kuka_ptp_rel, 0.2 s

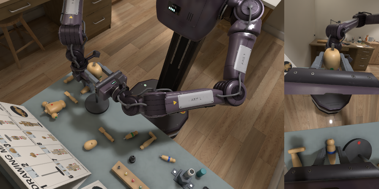R joints 84 42 -104 85 -66 7 -43, 507 -188 20, -6 19 -98, 6 98 19, 36. L joints 54 25 -59 76 -41 41 42, 542 -104 235, -10 -100 0, -100 10 0, 46. Torso joints 721. Base. Camera 887 284 827, -52 -26 -81, -60 79 13

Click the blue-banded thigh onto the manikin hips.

R: PTP_REL {A1 -0.03, A2 -0.22, A3 -0.03, A4 -0.37, A5 -0.12, A6 0.23, A7 -0.11}
R: GRIP(0.0)
L: GRIP(36.5)
